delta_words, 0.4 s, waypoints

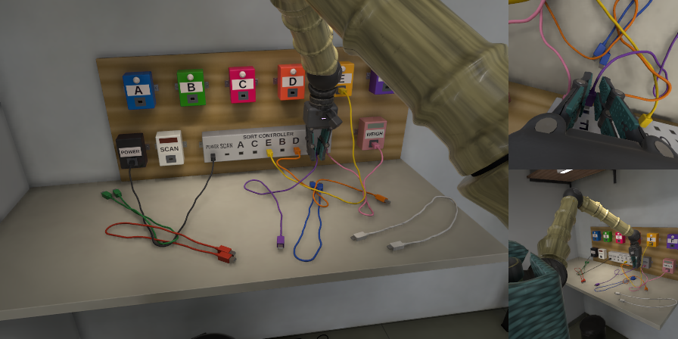R 167 425 971, -2 99 14, -99 0 -13, 16. Base. Camera 527, -1 44 90, 100 3 0

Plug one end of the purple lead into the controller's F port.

R left 3 down 2 away 7 close 16 B500500500
